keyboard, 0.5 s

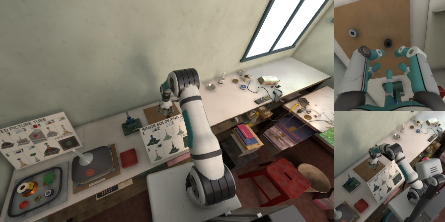R -9 839 678, -1 100 -1, -68 -1 -73, 49, tips 0 -32 147, 31 -10 146, 19 26 147, -19 26 146, -31 -10 147. Base. Camera 942, 0 77 63, 100 0 0

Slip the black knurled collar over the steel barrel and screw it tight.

> d20 f18 w6 l1 x1
